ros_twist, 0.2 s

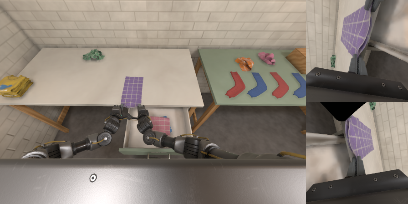R 546 100 809, 88 26 -40, 41 -1 91, 2. L 548 228 809, 91 -5 -42, -42 1 -91, 2. Base. Head 0 57. Camera 119 0 1527, 54 0 -84, 0 -100 0

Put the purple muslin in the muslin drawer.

right_twist: {linear: {x: 0.000, y: 0.001, z: 0.042}, angular: {x: 0.00, y: 0.00, z: 0.00}}
right_gripper: {position: 0.001}
left_twist: {linear: {x: -0.001, y: 0.000, z: 0.037}, angular: {x: 0.00, y: 0.00, z: 0.00}}
left_gripper: {position: 0.002}
cmd_vel: {linear: {x: 0.000, y: 0.000}, angular: {z: 0.00}}
head: {pan: 0.00, tilt: 0.00}
